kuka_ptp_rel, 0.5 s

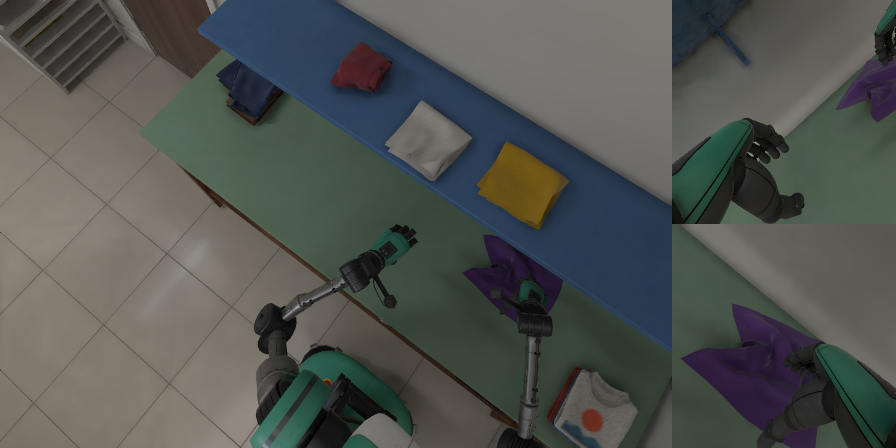R joints 68 20 -41 83 29 -88 34, 660 -110 79, -6 0 -100, 100 1 -6, 91, tips 15 -5 124, 21 100 125, 4 101 125, -12 101 121, -28 96 107. L joints 32 34 -2 127 35 -80 13, 559 225 156, 35 -8 -93, -91 20 -36, 54, tips 15 -12 124, 21 -81 126, 4 -82 125, -13 -81 122, -27 -83 109. Torso joints 168. Base. Camera 270 229 1219, 21 17 -96, 61 -79 0

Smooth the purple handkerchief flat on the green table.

R: PTP_REL {A1 -4.42, A2 7.37, A3 3.85, A4 7.46, A5 4.09, A6 -1.59, A7 -3.18}
R: GRIP(57.7)
R: SET_thumb({thumb_x 0.1, thumb_y 10.5, thumb_z 0.1})
R: SET_index({index_x -0.1, index_y -13.0, index_z 0.3})
R: SET_middle({middle_x 0.1, middle_y -11.2, middle_z 0.0})
R: SET_ring({ring_x 0.1, ring_y -12.2, ring_z 0.1})
R: SET_little({little_x 0.0, little_y -8.5, little_z 0.4})
L: PTP_REL {A1 12.28, A2 -7.55, A3 -14.89, A4 -9.91, A5 -9.15, A6 -7.27, A7 6.76}
L: GRIP(43.7)
L: SET_thumb({thumb_x 0.3, thumb_y -7.5, thumb_z 0.1})
L: SET_index({index_x -0.1, index_y 6.2, index_z 0.0})
L: SET_middle({middle_x 0.0, middle_y 4.4, middle_z 0.1})
L: SET_ring({ring_x 0.0, ring_y -0.3, ring_z 0.0})
